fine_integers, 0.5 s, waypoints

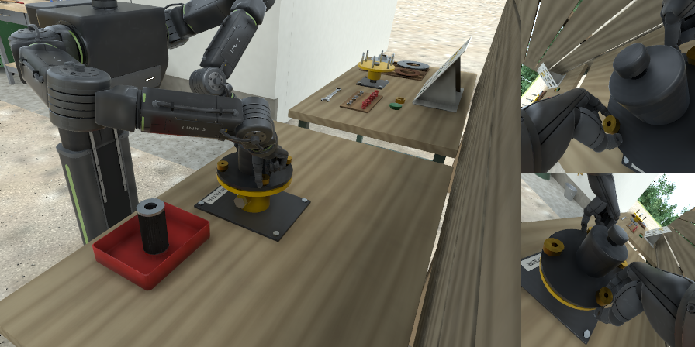R 568 -56 135, 0 -2 -100, -9 100 -1, 19, tips 12 18 104, 12 62 105, 6 36 61, -8 34 53, -18 33 48. L 450 60 134, 0 0 -100, -68 -73 0, 18, tips 13 -18 104, 13 -61 105, 5 -36 61, -8 -34 53, -18 -33 49. Base. Camera 906 -682 572, -42 75 -51, 86 51 4
56782,-5634,13532,1462,-31329,233,1866,1221,1795,10405,1233,6194,10548,558,3648,6149,-794,3361,5342,-1814,3292,4761,45004,5982,13406,-29239,11435,23,1786,1276,-1813,10420,1291,-6104,10543,496,-3614,6132,-820,-3365,5330,-1804,-3264,4923,0,0,0

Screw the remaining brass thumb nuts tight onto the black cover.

56597,-5368,13643,6681,-30660,-82,1199,1234,2448,10428,1233,6094,10548,556,3657,6108,-795,3366,5510,-1811,3239,5030,45017,5967,13558,-30739,6295,10,0,1262,-2604,10332,1296,-5165,10383,484,-3632,6148,-822,-3373,5502,-1784,-3316,4983,0,-12,-5
